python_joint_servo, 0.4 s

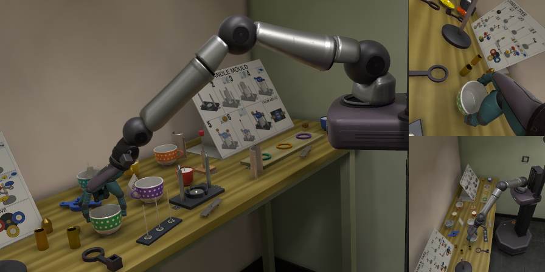R joints -26 72 5 55 -19 17 17, 696 356 53, 0 0 -100, 90 43 0, 73, tips 15 2 124, 24 91 125, 6 89 126, -9 40 61, -20 39 55. Torso joints 797. Base. Camera -2 1327 590, 36 -89 -29, -93 -35 -10
arm.servo_j([-0.454, 1.254, 0.094, 0.962, -0.337, 0.295, 0.304])
arm.gripper.move(0.073)
arm.move_thumb(0.015, 0.002, 0.124)
arm.move_index(0.024, 0.091, 0.125)
arm.move_middle(0.006, 0.089, 0.126)
arm.move_ring(-0.009, 0.040, 0.061)
arm.move_little(-0.020, 0.039, 0.055)
torso.move(0.797)
base.move(0.000, 0.000, 0.000)

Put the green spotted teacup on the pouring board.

arm.servo_j([-0.451, 1.242, 0.099, 0.964, -0.337, 0.305, 0.300])
arm.gripper.move(0.058)
arm.move_thumb(0.016, 0.023, 0.124)
arm.move_index(0.023, 0.079, 0.125)
arm.move_middle(0.006, 0.079, 0.125)
arm.move_ring(-0.010, 0.041, 0.057)
arm.move_little(-0.021, 0.040, 0.052)
